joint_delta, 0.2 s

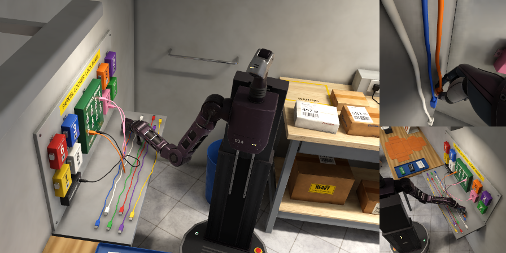R joints 7 19 116 84 -35 -36 -44, -146 -638 868, -81 -11 -57, 12 -99 2, 0, tips 6 32 104, 22 45 106, 5 37 58, -8 33 52, -17 33 47. Torso joints 743. Base. Camera 1429 54 2152, -79 -18 -59, -28 96 8

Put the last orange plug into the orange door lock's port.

R494479489567536452472500t507512496i494487495m500500497r500500498l500500498 B500500500
